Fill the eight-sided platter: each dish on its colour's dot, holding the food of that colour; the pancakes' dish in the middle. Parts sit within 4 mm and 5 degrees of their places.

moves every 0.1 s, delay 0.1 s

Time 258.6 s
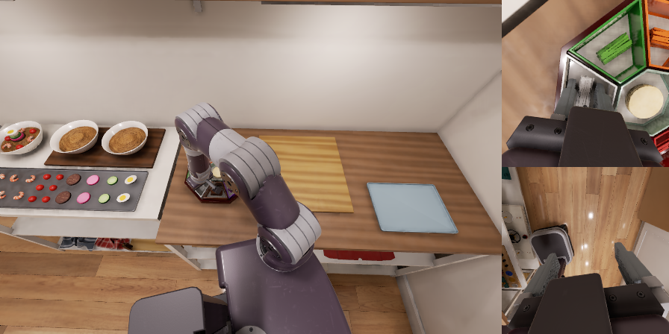C556 R633651146500600500521500402094e586550171 L446708363479595522572500569032e473587335 E578556

L500477499
L501471499
L503472500499499498500
Re500501500 L506475501497499497540e505477499
L513472502495500495540e509474500
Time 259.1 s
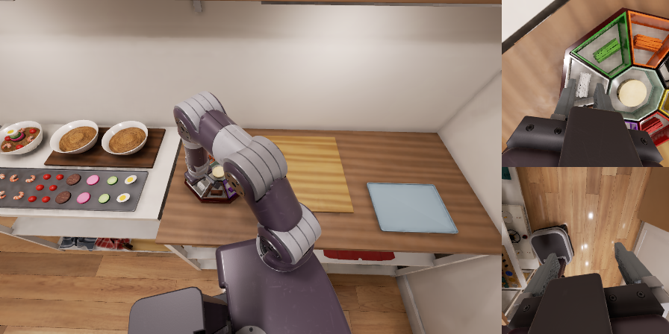C556 R633651146500600500521500402094e586550171 L446697363480596521572500569032e476577333 E578556

L519468503493500494540
L526464504492500492512
L532464505491500491500
L532467505491500492500
L529472505492500493500
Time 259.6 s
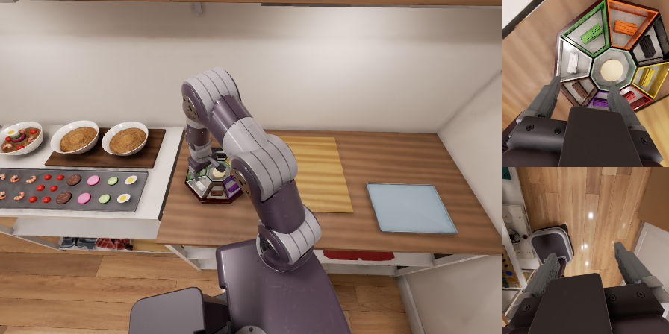C556 R633652146500600500521500402094e586550170 L457680365491599509572500570080e485563332 E578556

L522481504495500494500
L515488503497500496500
L507494501498500498500
L502497500
hold
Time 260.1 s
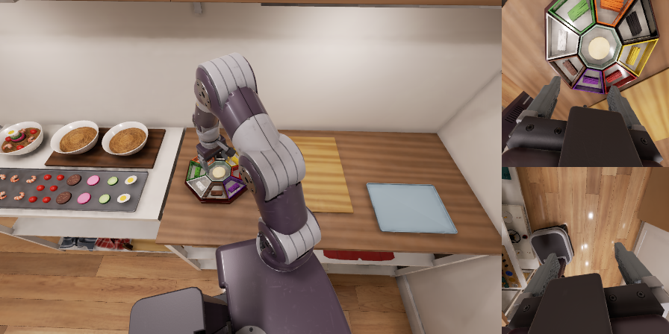C556 R633652146500600500521500402094e586550170 L467671367499600500572500570080e491558332 E578556

hold
hold
hold
hold
hold
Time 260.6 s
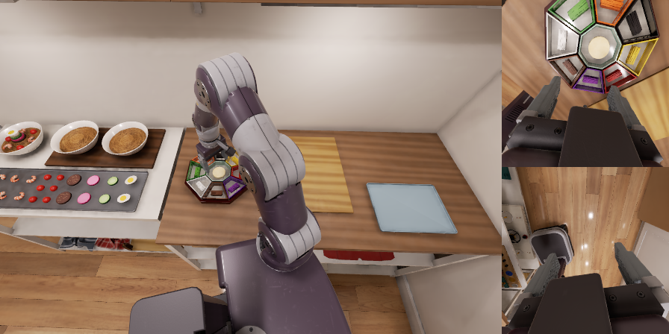C556 R633652146500600500521500402094e586550170 L468671367500600500572500570080e491558332 E578556

hold
hold
hold
hold
hold
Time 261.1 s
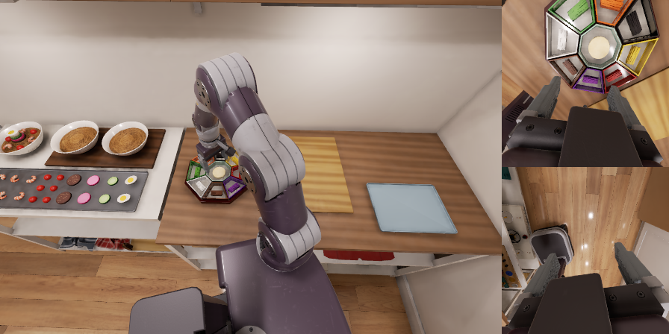C556 R633652146500600500521500402094e586550170 L467671367500600500572500570080e491558332 E578556

done
